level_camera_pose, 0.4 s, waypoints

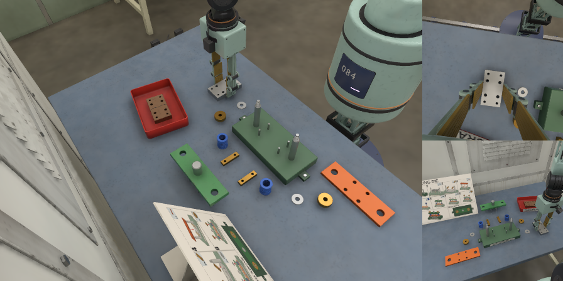R 1 763 786, 0 100 0, 59 0 -81, 57. Base. Camera 790, -5 81 59, 100 6 0
R500691446500600500559500419057 B500500500

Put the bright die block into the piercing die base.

R500678446500600500561500420044
